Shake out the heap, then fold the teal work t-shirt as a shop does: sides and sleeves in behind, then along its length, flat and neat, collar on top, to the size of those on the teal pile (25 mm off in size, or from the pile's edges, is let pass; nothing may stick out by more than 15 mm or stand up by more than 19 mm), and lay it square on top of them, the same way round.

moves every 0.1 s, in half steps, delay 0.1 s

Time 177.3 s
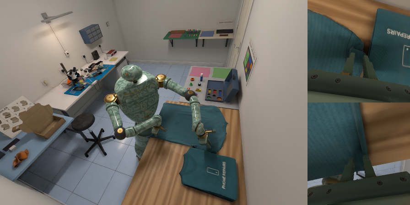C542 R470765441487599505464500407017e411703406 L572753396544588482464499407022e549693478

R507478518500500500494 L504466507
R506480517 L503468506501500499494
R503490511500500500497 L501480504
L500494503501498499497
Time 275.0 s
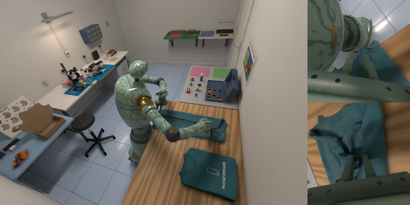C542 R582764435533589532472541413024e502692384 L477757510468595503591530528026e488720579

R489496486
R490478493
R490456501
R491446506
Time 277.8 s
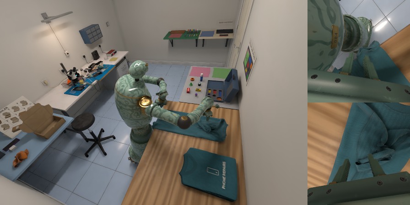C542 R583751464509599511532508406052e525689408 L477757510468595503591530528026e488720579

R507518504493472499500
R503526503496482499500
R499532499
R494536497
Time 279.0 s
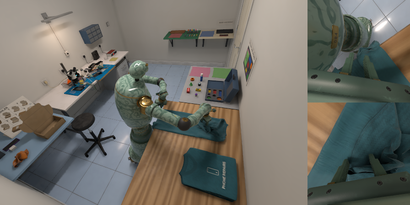C542 R578766461509599508547503412052e523695405 L477757510468595503591530528026e488720579

R470498481
R470498481
R470498481
R472496483
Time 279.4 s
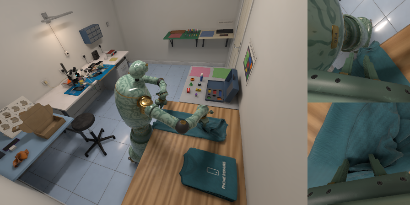C542 R572767457509599508547503412052e518694399 L477757510468595503591530528026e488720579

R472496483
R470496481
R470496481
R472498483
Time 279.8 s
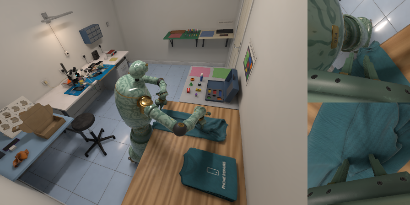C542 R565766453509599508547503412052e513693394 L477757510468595503591530528026e488720579

R475498483
R476496484
R475496486
R475496486
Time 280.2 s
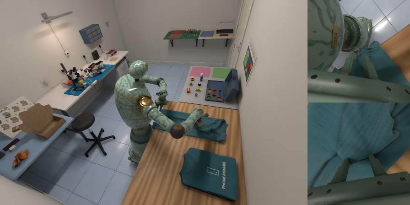C542 R560765449508599508547504412052e509692389 L477757510468595503591530528026e488720579

R477492486
R482472487
R487452493
R508442509
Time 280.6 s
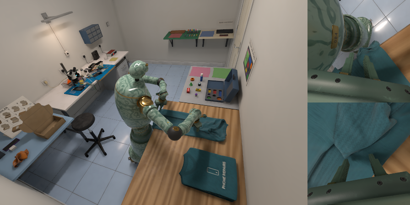C542 R555761446508599509547504412052e505690386 L477757510468595503591530528026e488720579

R530440521
R541440527e534484526
R541440527
R539438526
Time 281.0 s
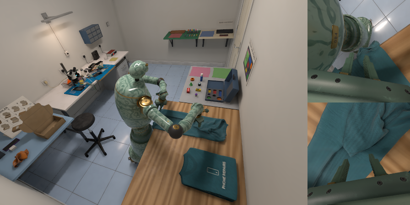C542 R562748450508599508547503412052e511687391 L478757510468595503591530528026e488720579

R537444526
R524466516
R507488504
R500498500
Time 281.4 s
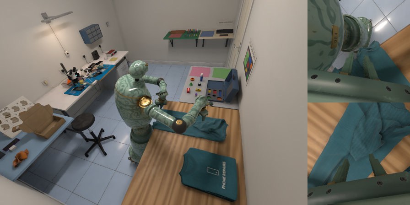C542 R568739454508599508547503412052e515685395 L478757510468595503591530528026e488720579

hold
hold
hold
hold
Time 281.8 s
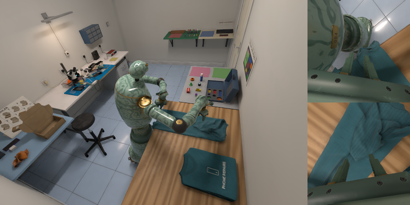C542 R568739454508599508547503412052e515685395 L477757510468595503591530528026e488720579

B500500498
B501500495
B501501493
B501501491
B501501489
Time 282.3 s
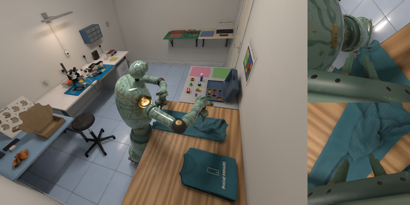C542 R568739452508599508546503411052e514685393 L478757509468595503592530527026e490720578

B502501488
B502501486
B502501485
B502501484
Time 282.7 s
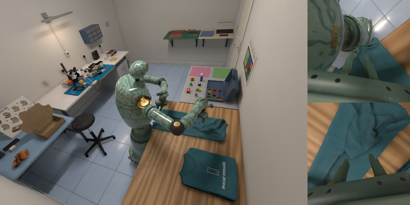C542 R566739447509599507542503409052e510685390 L479757507468595505593530523026e494720575

B503501483
B503501483
B502501484
B502501485
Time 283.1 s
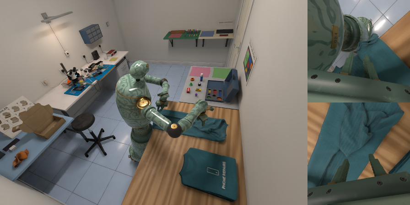C542 R565739440509599507537503407052e505685386 L480757505469595506594530518026e499720572

B502501485
B502501486
B502501487
B501501489
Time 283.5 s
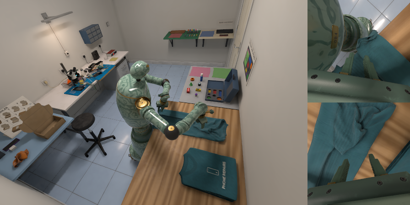C542 R562739435509599507533503406052e500685384 L481757503469595508594530514026e502720569

B501501491
B501500493
B501500496
B500500498
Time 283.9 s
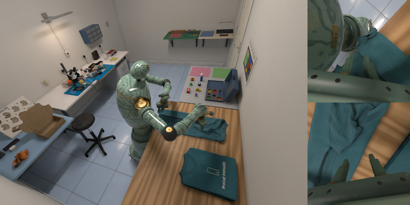C542 R561739431510599506531503405052e498685382 L481757502469595509595530512026e504720568

B501500495
B502501484
B504502469
B506503456
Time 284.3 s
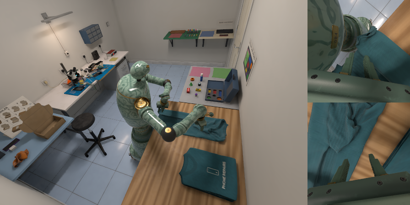C542 R559739427510599506527503404052e493685379 L482757500470595510595530508026e508720564

B508504445
B509504436
B510504431
B510505430
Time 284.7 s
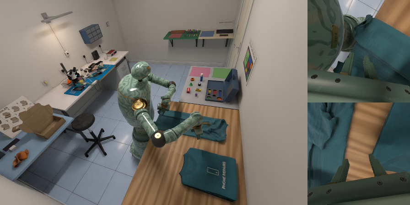C542 R547739406511599504510503401052e472685370 L484757492472595515595530491026e522720549

B510505431
B509504436
B508503442
B507503453
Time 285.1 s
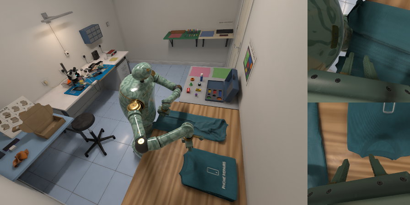C542 R528739385511599502489503401052e448685365 L485757482475595520591530472026e533720530

B505503465
B503502479
hold
hold
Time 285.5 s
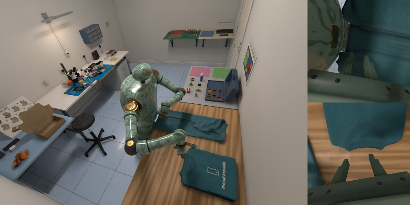C542 R519739377512599501480503402052e440685365 L484757477477595523588530464026e536720523

hold
hold
hold
hold
R501498504501498499500
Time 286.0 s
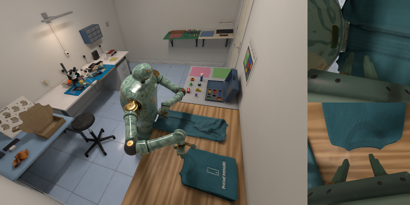C542 R519739377512599501480503402052e440685365 L484757477477595523588530464026e536720524

R506498511503494497500
R513498521507490496500
R520498531513486493500
R524496541516480490500
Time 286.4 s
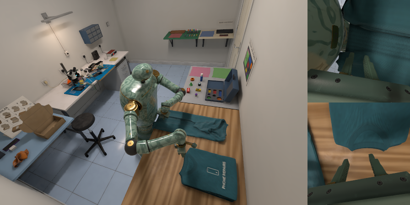C542 R522739381515599507488509401052e441685365 L484757477477595523588530464026e536720524

R529494550517476486500
R535490561521474482500e513502501
R541482569526472477500e517502503
R545474577530470473500e514508503
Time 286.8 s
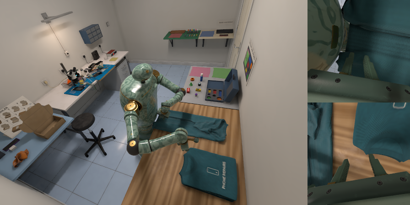C542 R530736394523594526510525404052e445686365 L484757477477595523588530464026e536720524

R549468584531470469500e514512503
R552458589534470463500e521514504
R556446591538474459500e523514506
R558434589540478455500e520514506
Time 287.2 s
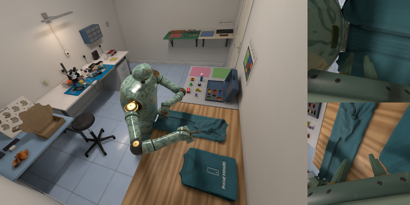C542 R541728414536575555539542418052e449689366 L484757477477595523588530464026e536720524

R559422585541484451500e521518507
R562412574544492451500e523522509
R565404560544500451500e524524510
R566400541544510451500e524526510
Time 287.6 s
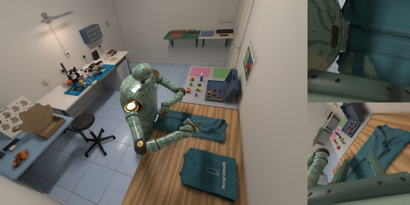C542 R554709430552538577561547436052e455693368 L484757477477595523588530464026e536720524

R569402522544518454500e523528511
R572408502541528459500e525530514
R572422482538536468500e524532516
R572442462535544476500e523534517
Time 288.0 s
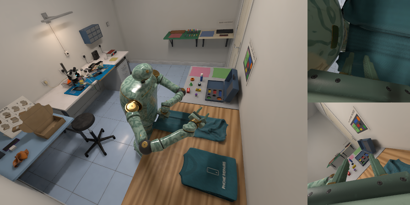C542 R570690431571496570563547438052e461699371 L484757477477595523588530464026e536720524

R571466447533548487500e520536517
R567492439528550500500e521538518
R561522439523548514500
R553552442518544524500e520538523
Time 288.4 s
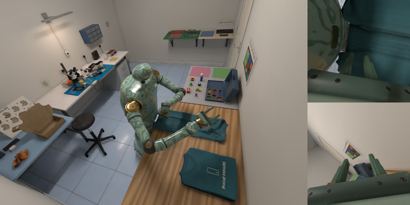C542 R585688419591485538539560430052e466705375 L484757477477595523588530464026e536720524

R541576454514538534500e517542526
R528598469510530544500e517540526
R516612487507520550500e517538526
R508604506498512549500e522534528
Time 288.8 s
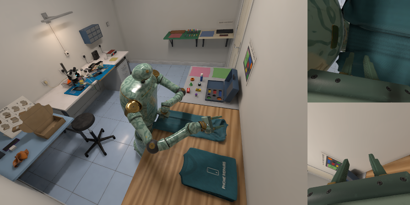C542 R592708412598512517503572430052e469714380 L484757477477595523588530464026e536720524

R507584516484510544500e531526534
R504564518474508539500e537518537
R497552517469504537500e537514537
R491546517470500535500e534512537
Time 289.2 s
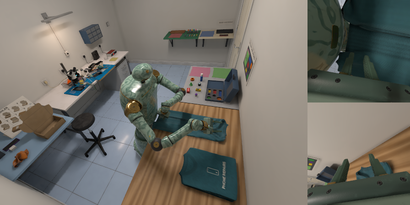C542 R593723416590543507479556420052e476719388 L484757477477595523588530464026e536720524

R489540517472498534500e532512536
R484538515472498531500e530510535
R482532515473496530500e527510533
R479526515476492530500e524508533
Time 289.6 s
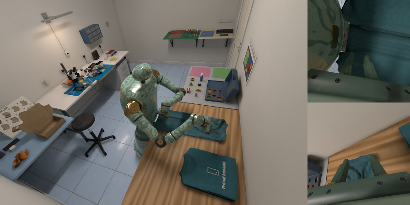C542 R590732419577564497471531410052e483721396 L484757477477595523588530464026e536720524

R480522514479492527500e521506530
R480516511480492523500e518504527
R480514511483492520500e515504524
R482512510484492518500e514504523
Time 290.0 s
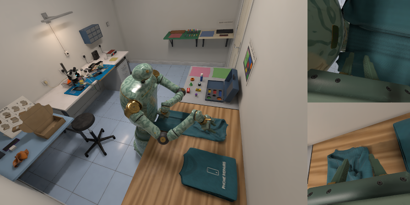C542 R585736422565575491473512404052e487722402 L484757477477595523588530464026e536720524

R486508508487494515500e513502518
R489504506490494513500e508502514
R490502504493494507500e506502511
R494502503496498504500e504502507
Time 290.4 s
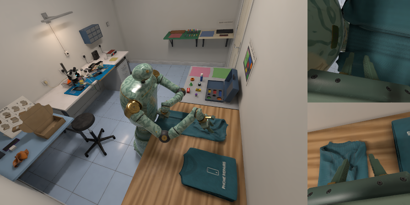C542 R583737423558580488477501403052e488723405 L484757477477595523588530464026e536720524

R496500501497500503500
hold
R500498500
hold
hold
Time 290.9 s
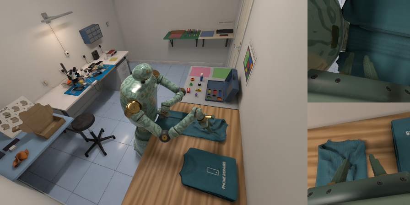C542 R582737423557581487477500403052e489723405 L484757477477595523588530464026e536720524

L528490506494488494503
L557482509490476487500
L568480512489474486500
L568480512489474486500
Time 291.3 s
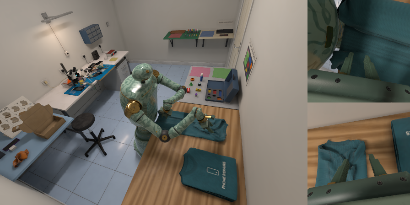C542 R582737424557581487477500403052e489723405 L494754479482597514594521475029e541717531

L566478510487472484500
L568478512487472484504e520484551
L566478513489474486500e515488550
L568478512489474486500
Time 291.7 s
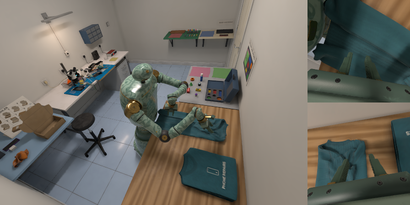C542 R582737423557581487477500403052e489723405 L509749482491600501599509494033e546713543

L568478512489474486500
L568478512489474486504
L568478512487472484500
L568478512489472483500
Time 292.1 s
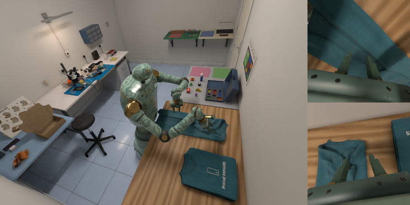C542 R582737423557581487477500403052e489723405 L525744484503600491599499515037e549709554

L568478512490474484500
L569478513489474486503e498498538
L569478513489474486500e497502537
R500500500 L569480510489474486500e497500531
